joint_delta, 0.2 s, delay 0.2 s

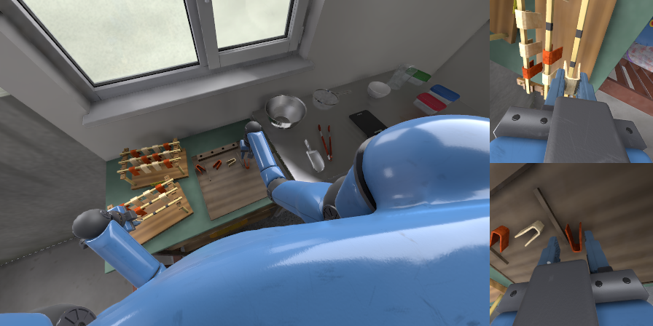R joints 5 20 76 7 -95 10, 564 -235 79, 3 11 -99, -25 -96 -12, 43. L joints 23 -9 134 3 -110 -101, 381 330 204, 26 5 -96, -95 -18 -27, 23. Torso joints 768. Base. Camera 92 -26 878, 47 -19 -86, -38 -92 0

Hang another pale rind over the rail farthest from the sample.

R499501453500546495500 L477557357466477511497 B500500500
